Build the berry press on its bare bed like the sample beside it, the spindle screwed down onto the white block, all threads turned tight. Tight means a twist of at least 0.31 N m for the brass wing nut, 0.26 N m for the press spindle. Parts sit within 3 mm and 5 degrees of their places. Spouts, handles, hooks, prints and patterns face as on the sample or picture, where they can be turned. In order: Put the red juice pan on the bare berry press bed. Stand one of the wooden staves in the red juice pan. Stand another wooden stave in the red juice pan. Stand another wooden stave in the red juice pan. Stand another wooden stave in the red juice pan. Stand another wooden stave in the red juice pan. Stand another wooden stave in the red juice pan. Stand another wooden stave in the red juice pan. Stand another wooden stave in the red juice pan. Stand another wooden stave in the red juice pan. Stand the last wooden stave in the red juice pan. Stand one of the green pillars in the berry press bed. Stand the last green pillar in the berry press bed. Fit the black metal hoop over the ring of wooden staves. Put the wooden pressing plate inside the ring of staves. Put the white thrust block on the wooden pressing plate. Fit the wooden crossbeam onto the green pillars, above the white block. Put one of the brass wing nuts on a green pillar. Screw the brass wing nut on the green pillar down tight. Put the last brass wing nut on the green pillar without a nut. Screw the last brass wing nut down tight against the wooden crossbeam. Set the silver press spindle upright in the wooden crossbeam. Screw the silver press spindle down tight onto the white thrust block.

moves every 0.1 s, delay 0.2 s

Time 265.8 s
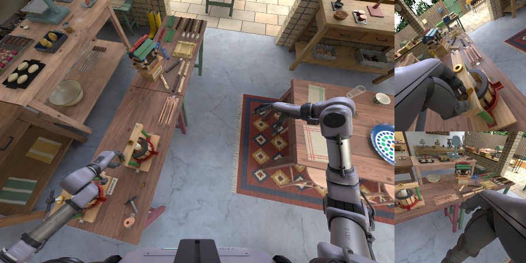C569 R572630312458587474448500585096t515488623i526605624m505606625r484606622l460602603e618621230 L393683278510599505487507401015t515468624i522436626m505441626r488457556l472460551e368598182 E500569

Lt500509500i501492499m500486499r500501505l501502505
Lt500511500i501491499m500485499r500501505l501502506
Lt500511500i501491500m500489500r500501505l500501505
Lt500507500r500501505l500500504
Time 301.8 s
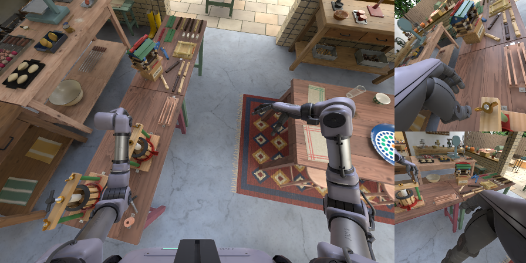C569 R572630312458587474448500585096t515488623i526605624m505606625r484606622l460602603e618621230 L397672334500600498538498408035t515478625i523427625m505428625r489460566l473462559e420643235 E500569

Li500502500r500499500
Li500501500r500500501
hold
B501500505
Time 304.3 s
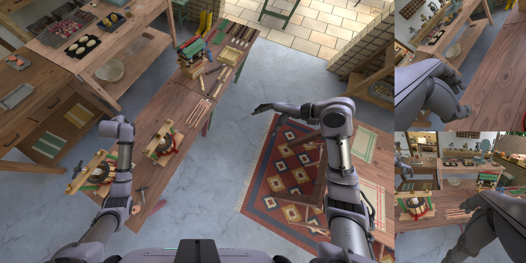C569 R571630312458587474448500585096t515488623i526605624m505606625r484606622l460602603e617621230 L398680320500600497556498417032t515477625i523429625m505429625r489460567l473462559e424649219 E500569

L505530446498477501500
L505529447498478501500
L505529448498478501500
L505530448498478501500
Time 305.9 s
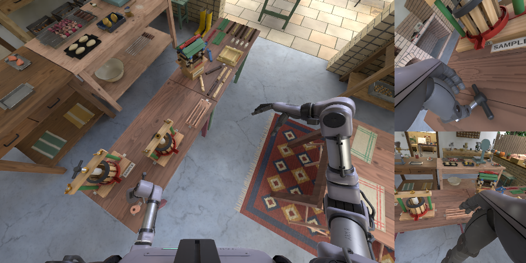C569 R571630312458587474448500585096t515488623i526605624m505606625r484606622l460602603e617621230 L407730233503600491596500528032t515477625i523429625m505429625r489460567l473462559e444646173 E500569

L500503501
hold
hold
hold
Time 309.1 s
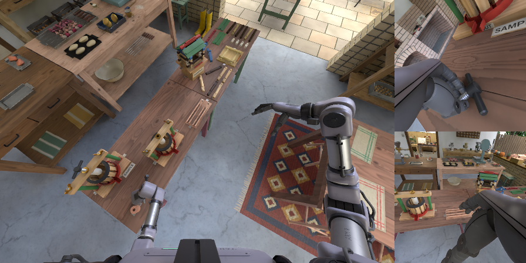C569 R571630312458587474448500585096t515488623i526605624m505606625r484606622l460602603e617621230 L407741232503600491595500531008t515465624i521442625m505442624r489460563l473462557e444648178 E500569

Lr500500497l500500498
Lr500500497l500500498
L499497500
L499489501501501500500r500499497l500499498
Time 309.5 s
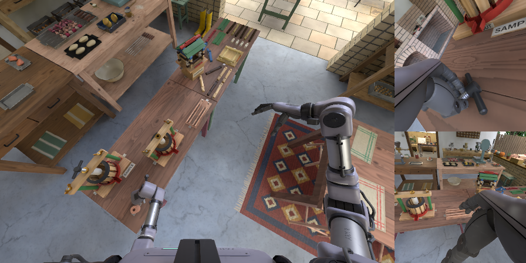C569 R571630312458587474448500585096t515488623i526605624m505606625r484606622l460602603e617621230 L407741232503600491595500531008t515465624i521442625m505442624r489460560l473462554e444648178 E500569

L499480503503503499500
L498472512508507496500
L496466524513511493500r500499499l500499498
L494463537517515491500
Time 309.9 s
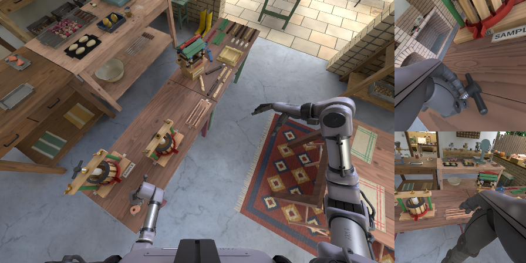C569 R571630312458587474448500585096t515488623i526605624m505606625r484606622l460602603e617621230 L407733235506600497597496526008t515465624i521442625m505442624r488459557l473461552e443646172 E500569

L493463545520517490500
L492463548521518489500
L492463548521518489500
L492463549521518489500
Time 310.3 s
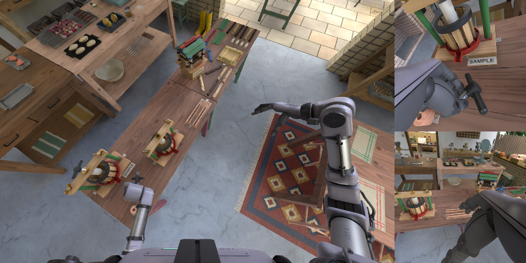C569 R571630312458587474448500585096t515488623i526605624m505606625r484606622l460602603e617621230 L405717254522595521597478498008t515465624i521442625m505442624r488458556l472460551e432642166 E500569

L492464550521518489500
L492464550521518488500
L493463550521518488500
L497462550521518489500
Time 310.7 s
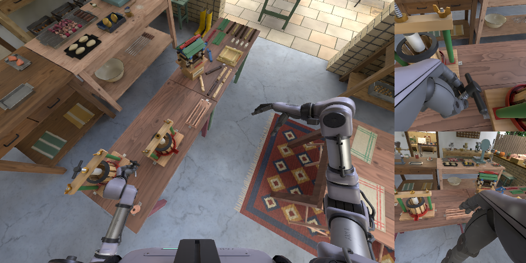C569 R571630312458587474448500585096t515488623i526605624m505606625r484606622l460602603e617621230 L403701276545580539587468463008t515465624i521442625m505442624r488458556l472460551e409636168 E500569

L503462549521518489500
L513464545521518488500
L523464541521518488500
L532467533520517489500
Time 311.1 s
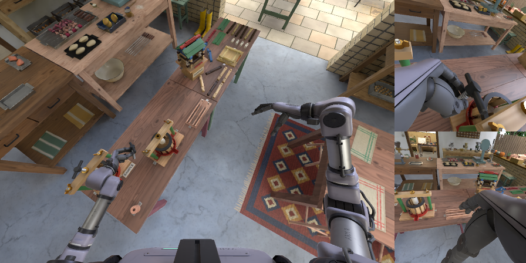C569 R571631312458587474448500585096t515488623i526605624m505606625r484606622l460602603e617621230 L406684297569557544567472431008t515465624i521442625m505442625r488458556l472460551e392631179 E500569

L539470528520517489500
L542474524519516490500
L543475522519516490500
L538481518516514491500
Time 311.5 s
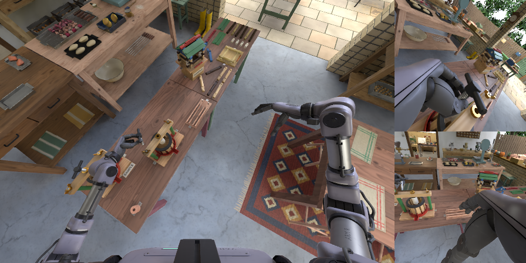C569 R571631312458587474448500585096t515488623i526605624m505606625r484606622l460602603e617621230 L423671309587533537544486411008t515465624i521442625m505442625r488458556l472460551e391633189 E500569

L529489514512510493500
L517502508507506496500
L507511504504504498500
L501509502
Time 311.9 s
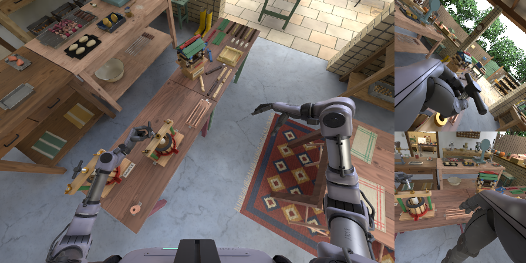C569 R571630312458587474448500585096t515488623i526605624m505606625r484606622l460602603e617621230 L436666314594518528528500404008t515465624i521442625m505442625r488458556l472460551e396638199 E500569

L500503501
Lt507467484r500499499l500499500
hold
hold
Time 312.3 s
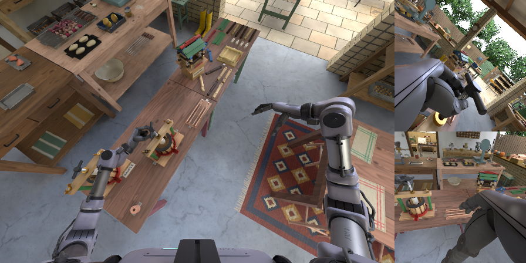C569 R571630312458587474448500585096t515488623i526605624m505606625r484606622l460602603e617621230 L437669315595517526526501404008t515465624i521442625m505442625r488458556l472460551e397639200 E500569

L501501501
L502502501498500501500
L502503501
L501504500
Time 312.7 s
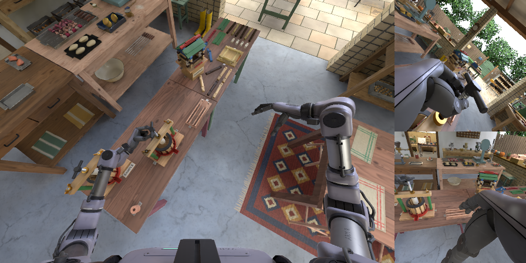C569 R571630312458587474448500585096t515488623i526605624m505606625r484606622l460602603e617621230 L437669315595518526526500404008t516465624i521442625m505442624r488457555l472460551e398640200 E500569

L500505500
L500505500
L500505501
L500505501
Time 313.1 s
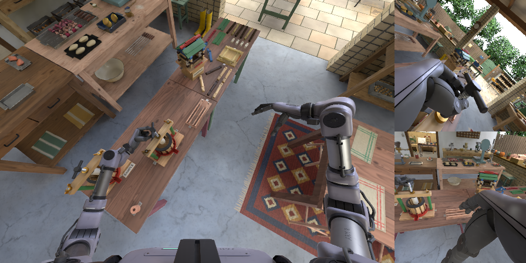C569 R571630312458587474448500585096t515488623i526605624m505606625r484606622l460602603e617621230 L438671315595518526526500404008t516465624i521442625m505442624r488457555l472460551e399640201 E500569

L500504500
L499504500500500501500
L499504499
L500503500
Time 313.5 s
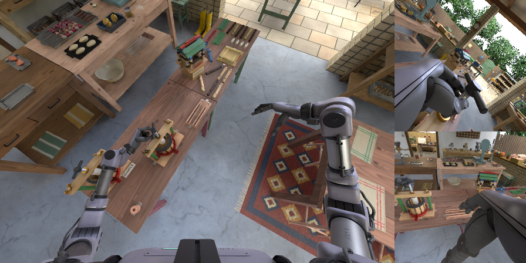C569 R571631312458587474448500585096t515488623i526605624m505606625r484606622l460602603e617621230 L437674315595519526526500404008t516465624i521442625m505442625r488457555l472460551e400641201 E500569

L500503500
L500503500
L500503500
L500503500
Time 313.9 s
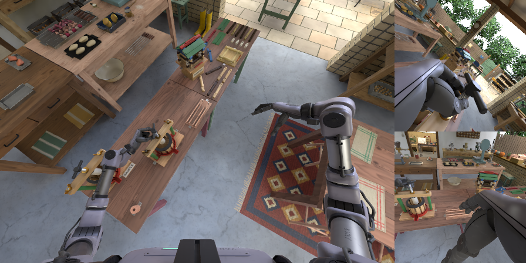C569 R571630312458587474448500585096t515488623i526605624m505606625r484606622l460602603e617621230 L438675315595519526526500404008t515465624i521442625m505442625r488457555l472460551e401641202 E500569

L500503500
L500499500t505467484m500514494
hold
hold
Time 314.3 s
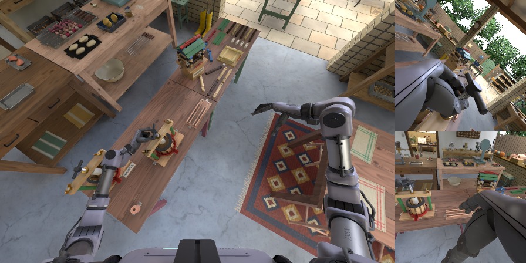C569 R571631312458587474448500585096t515488623i526605624m505606625r484606622l460602603e617621230 L438675315595519526526500404008t515465624i521442625m505442625r488457555l472460551e401641202 E500569

hold
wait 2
L500500501500507500500
L500500503500515500500
L500500504500523500500
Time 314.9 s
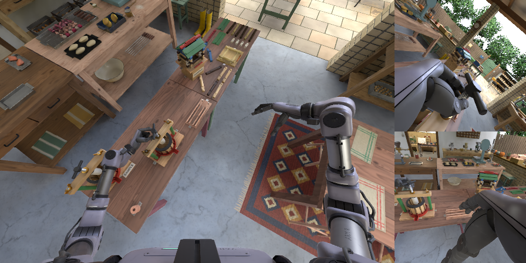C569 R571630312458587474448500585096t515488623i526605624m505606625r484606622l460602603e617621230 L438675315595519525526500403008t515465624i521442625m505442625r488457555l472460551e400641203 E500569

L500500505500529500500
L500500506500532500500
L501500506500532500500
L501500504500526500500
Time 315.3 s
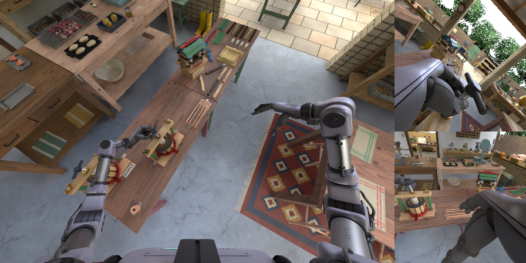C569 R571631312458587474448500585096t515488623i526605624m505606625r484606622l460602603e617621230 L438675315598519489489500401008t515465624i521442625m505442625r488457555l472460551e402640225 E500569

L501500503500519500500
L501500501499510501500
L500499500499504501500
hold
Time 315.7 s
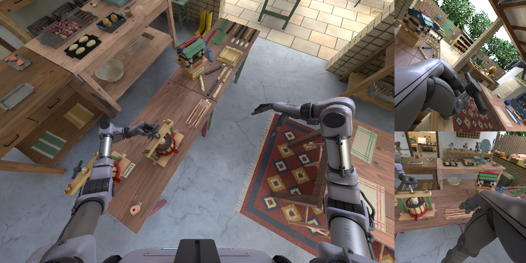C569 R571630312458587474448500585096t515488623i526605624m505606625r484606622l460602603e617621230 L438675316589518458457501410008t515465624i521442625m505442625r488457555l472460551e407634246 E500569

L500500500
hold
hold
L500498500
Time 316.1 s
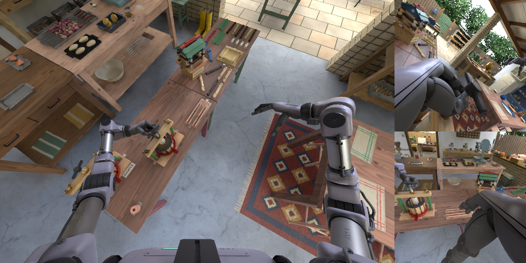C569 R571630312458587474448500585096t515488623i526605624m505606625r484606622l460602603e617621230 L438675316588518456455500411008t515465624i521442625m505442625r488457555l472460551e407633247 E500569

L500497500
L500497500
L500497500i498519492m500515492
hold
hold
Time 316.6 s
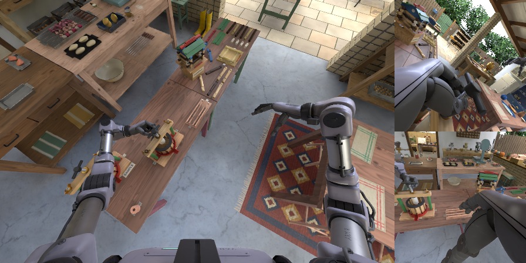C569 R571630312458587474448500585096t515488623i526605624m505606625r484606622l460602603e617621230 L438675316588519456455499410008t514465624i521442625m505441625r488457555l472460551e407634246 E500569

L500498500t503483494i499510497m500508497
L500499500500500500500t500501500i500500499m500501500
Li500499500m500499500
hold
Lt501500500i500499500m500499500
hold
Lt501504500i500495500m500496500r500500501
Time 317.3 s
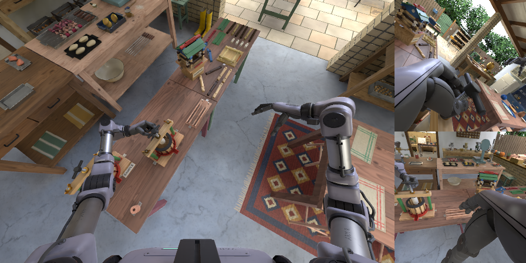C569 R571631312458587474448500585096t515488623i526605624m505606625r484606622l460602603e617621230 L438675316588519456455499410013t514467624i522440626m505439626r488457555l472460551e407634246 E500569

L498499501t501509500i501492500m500491500r500502505l500501504
L491498504501500501500t500511500i501490500m500489500r500502507
L483496509502501502500t500511500i501490500m500489500r500503507l500501504
L482492511507503507500t500510500i501489500m500490500r500501505l500501504
L488489512511506512500t500510500i501489500m500490500r500500504l500501504
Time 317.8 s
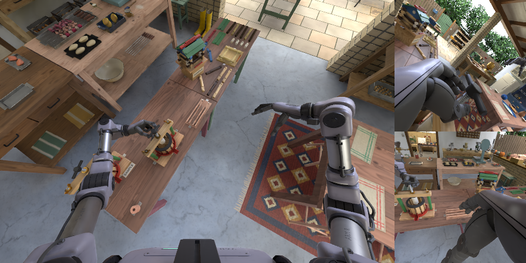C569 R571631312458587474448500585096t515488623i526605624m505606625r484606622l460602603e617621230 L434674317587521456455500411034t515478624i523429626m505428626r489460562l472461555e406631250 E500569

L498487510515508516500t500511500i501489500m500489500l500501503
L506484509518509519500t500511500i501489500m500489500l500501502
L512484506520510521500t500512500i501489500m500489500
L514485505521511522500t500511500i501489500m500489500
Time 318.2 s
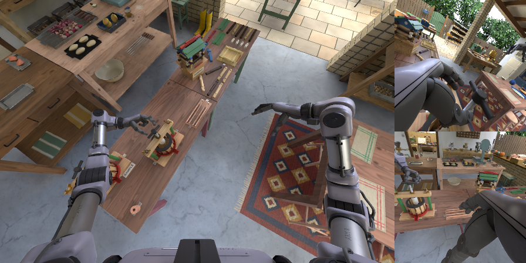C569 R571631312458587474448500585096t515488623i526605624m505606625r484606622l460602603e617621230 L431670322574549455445507417061t515491624i524415626m505415626r489460566l473462559e405630250 E500569

L515486505521511522500t500509500i501492500
L515486504520510521500
L516486504520510521500
L517487504520511521500
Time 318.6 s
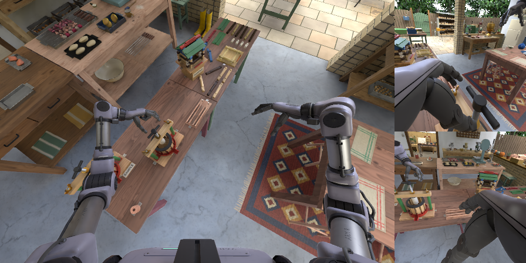C569 R571631312458587474448500585096t515488623i526605624m505606625r484606622l460602603e617621230 L436665325546582466429510430084t515503624i525404626m505404626r489460566l473462559e410635247 E500569

L518489504520511521500m500499500
L516493503519510520500
L513503502516508516500
L508513501511506512500
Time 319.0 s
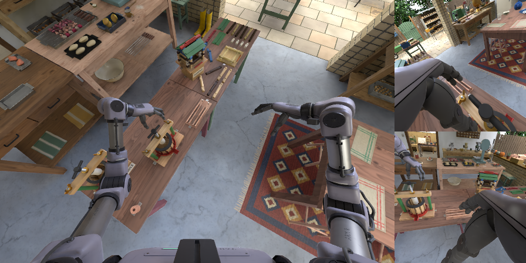C569 R571630312458587474448500585096t515488623i526605624m505606625r484606622l460602603e617621230 L442660327513599489417504444085t515503624i525404626m505403626r489460566l473462559e424640246 E500569

L504517500507504508500
L502517500503501504500
L500511500
hold
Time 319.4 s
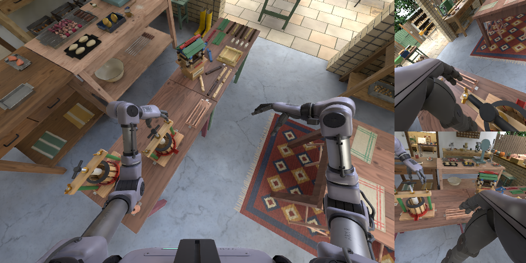C569 R571630312458587474448500585096t515488623i526605624m505606625r484606622l460602603e617621230 L444667328500600500414500449085t515503624i525404626m505403626r489460566l473462559e432643243 E500569

hold
L510500504500501500500
L522500504
L532500491500501500500
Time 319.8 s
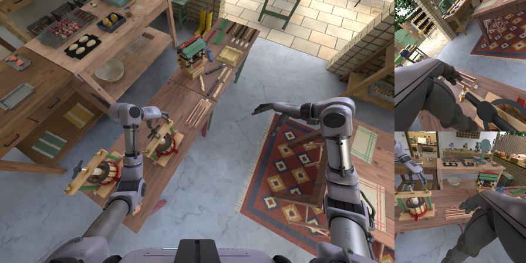C569 R571631312458587474448500585096t515488623i526605624m505606625r484606622l460602603e617621230 L445668328499600500414500450085t515503624i525404626m505403626r489460566l473462559e434643244 E500569

L531501475500501500500
L510503463500501500500
L485502463500501500500t503499501
L464502483499501500500t503501500
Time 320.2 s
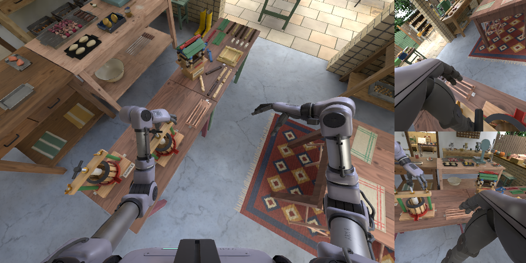C569 R571630312458587474448500585096t515488623i526605624m505606625r484606622l460602603e617621230 L456668320500600501413500451084t513502624i525404626m505403626r489460566l473462559e445647237 E500569

L461502510499501500500t503503500
L479501532500501500500t500504499
L504502540500501500500t499504499
L529501525500502500500t497502499
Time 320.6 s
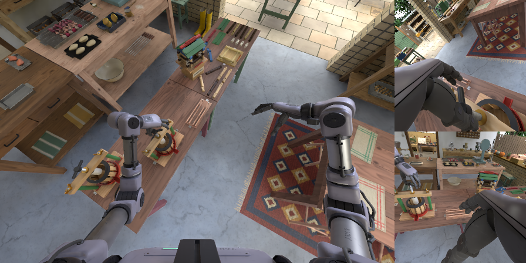C569 R571631312458587474448500585096t515488623i526605624m505606625r484606622l460602603e617621230 L443669321499600500412499453084t519503625i525404626m505403626r489460566l473462559e431646237 E500569

L541501501t497499500
L530502474501501500500t498497500
L508502459500501500500t500495501
L479503466500501500500
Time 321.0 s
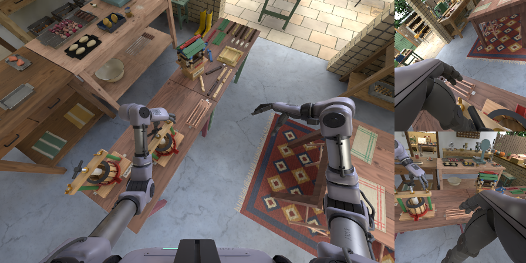C569 R571630312458587474448500585096t515488623i526605624m505606625r484606622l460602603e617621230 L456670323500600501411500455088t513506624i525404626m505403626r489460566l473462559e444646240 E500569

L462503487500501500500
L464502516499501500500t502502500
L482501536499501500500t500503500
L511500537500501500500t499503500
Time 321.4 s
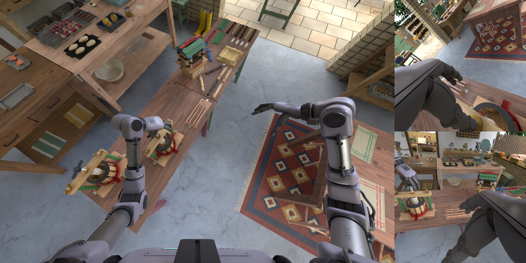C569 R571631312458587474448500585096t515488623i526605624m505606625r484606622l460602603e617621230 L444671317499600500410499456083t517501625i525404626m505403626r489460566l473462559e431647234 E500569

L533501522501502500500t498502500
L539502493t498499500
L528502469500501500500t498496500
L500503461500501500500
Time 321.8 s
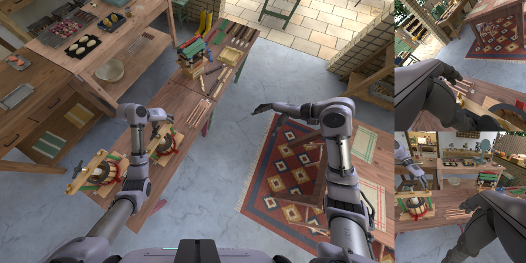C569 R571630312458587474448500585096t515488623i526605624m505606625r484606622l460602603e617621230 L454671326500600500409500458089t514507624i525404626m505403626r489460566l473462559e442645242 E500569

L475503467500501500500t503497500
L461502494499501500500
L464502520499501500500t502503500
L488501538500501500500
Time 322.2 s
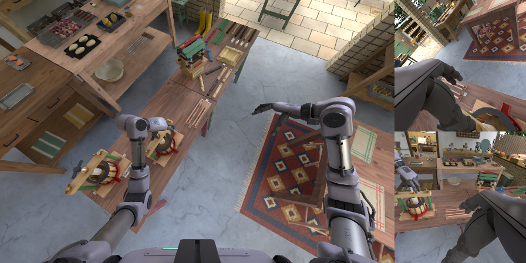C569 R571631312458587474448500585096t515488623i526605624m505606625r484606622l460602603e617621230 L447673314500600500408500460081t516499625i525404626m505403626r489460566l473462559e434648232 E500569

L516501537t498505500
L536502515500502500500t498502500
L539501489t498499500
L520502466500502500500t499496500
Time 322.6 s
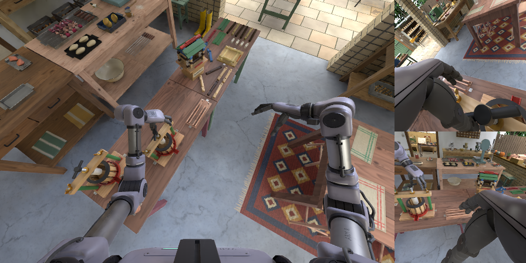C569 R571630312458587474448500585096t515488623i526605624m505606625r484606622l460602603e617621230 L451673327500600500408500461089t515507624i525404626m505403626r489460566l473462559e439644244 E500569

L495503459
L470503474500501500500t502498500
L460502499500501500500t503501500
L472501525t502503500
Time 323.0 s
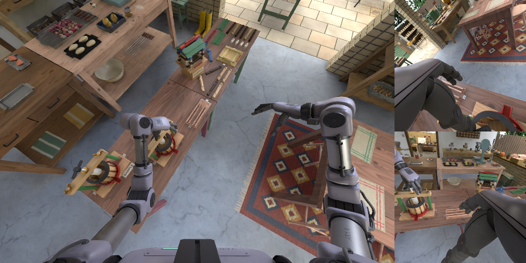C569 R571631312458587474448501585096t515488623i526605624m505606625r484606622l460602603e617621230 L451674313500600500407500464082t514500624i525404626m505403626r489460566l473462559e437648232 E500569

L493501539500501500500t500504500
L511501534
L518500518500501500500t497501500
L514501505t498499500
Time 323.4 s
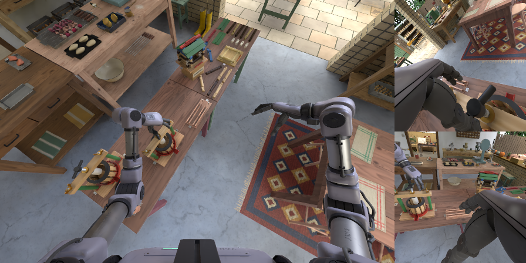C569 R571630312458587474448500586096t515488623i526605624m505606625r484606622l460602603e617621230 L446675326500600500406500465087t517505624i525404626m505403626r489460566l473462559e434644243 E500569

Lt498498500
Lt499497500
Lt499497500
hold
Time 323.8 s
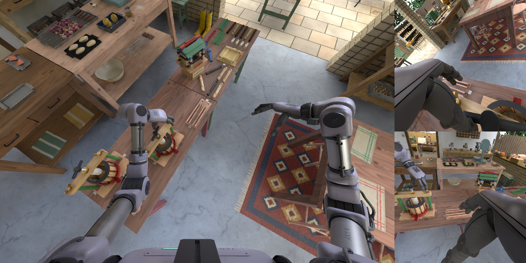C569 R571631312458587474448500585096t515488623i526605624m505606625r484606622l460602603e617621230 L449675327500600500406500465086t514505624i525404626m505403626r489460566l473462559e437643245 E500569

L502500502
L504500503t500497501
L505500503t501497501
L505500501
L506500499
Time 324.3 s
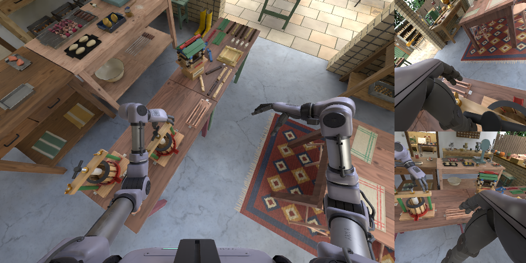C569 R571630312458587474448500585096t515488623i526605624m505606625r484606622l460602603e617621230 L450675328500600500406500465086t514504624i525404626m505403626r489460566l473462559e438643246 E500569

L506501499
L506501499t501497501
L505500498
L505500497
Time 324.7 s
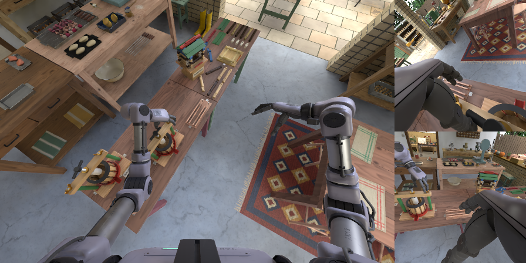C569 R571630312458587474448500585096t515488623i526605624m505606625r484606622l460602603e617621230 L452675328500600500406500465085t514504624i525404626m505403626r489460566l473462559e440643245 E500569

L505500497
L506500497t502497500
L506501497t503496500
L505501497
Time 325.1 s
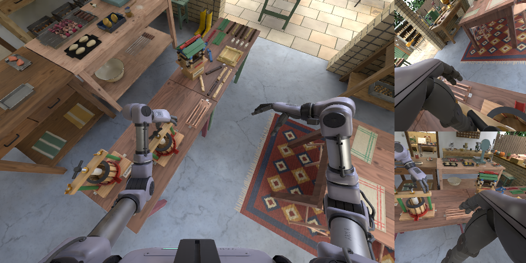C569 R571630312458587474448500585096t515488623i526605624m505606625r484606622l460602603e617621230 L454675327500600500406500466086t513504624i525404626m505403626r489460566l473462559e442643244 E500569

L505500496t505495501
L506500495t505494501
L506500494t506494502
L506500494t507493502
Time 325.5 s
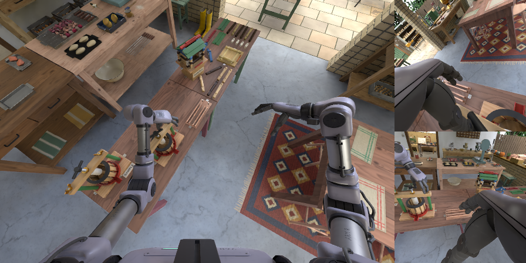C569 R571630312458587474448500585096t515488623i526605624m505606625r484606622l460602603e617621230 L456675326500600500406500466087t512505623i525404626m505403626r489460566l473462559e444644243 E500569

L505500494t508493502
L505500493t510492502
L506501492t511492502
L505501492t512492502
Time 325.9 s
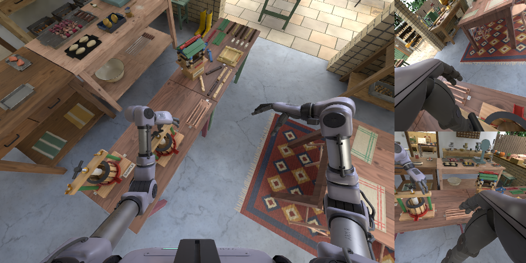C569 R571630312458587474448500585096t515488623i526605624m505606625r484606622l460602603e617621230 L457675324500600501406500467087t510505624i525404626m505403626r489460566l473462559e445645242 E500569

L501501499500500500500t513491502
Lt515491502
Lt514491501
Lt513492501
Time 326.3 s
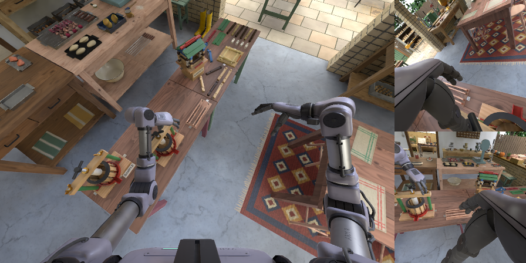C569 R571630312458587474448500585096t515488623i526605624m505606625r484606622l460602603e617621230 L457675324500600501405500468085t512504624i525404626m505403626r489460566l473462559e444645242 E500569

hold
hold
Lt513493501
hold
hold
Lt513493501
Lt514493501
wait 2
L503500499
L502498502
L502494504
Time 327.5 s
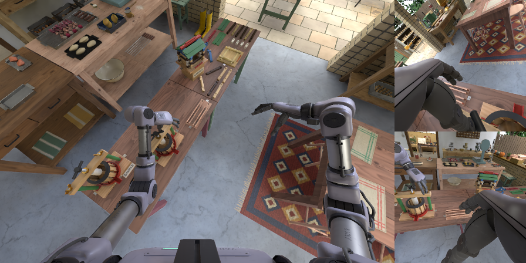C569 R571630312458587474448500585096t515488623i526605624m505606625r484606622l460602603e617621230 L457675325499600501405500469085t515503624i525404626m505403626r489460566l473462559e444644242 E500569

L502489504
L501484503t508493501
L500482502t505495501
L500489501t498500500
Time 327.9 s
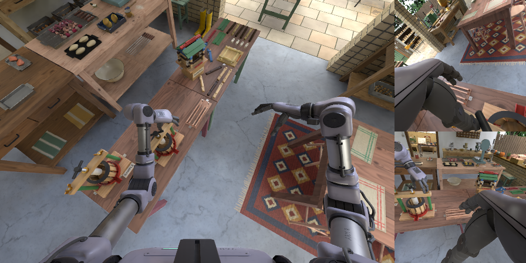C569 R571630312458587474448500585096t515488623i526605624m505606625r484606622l460602603e617621230 L457672327500600501405500468081t523500625i525404626m505403626r489460566l473462559e444643245 E500569

L500495501t491505500
Lt490506499
hold
L499499500t496503499
